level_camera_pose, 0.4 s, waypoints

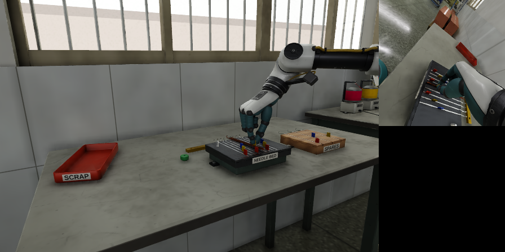R 176 193 622, -5 100 -3, -94 -6 -32, 0, tips 15 41 124, 16 53 125, 7 45 63, -10 42 56, -22 42 51. Base. Camera 267, -1 23 97, 100 4 0
R544548406495600497406494468000t500500500i500500500m500500500r500500500l500500500 B500500500

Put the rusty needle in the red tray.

R545548403495600497406494468000t501511496i502488496
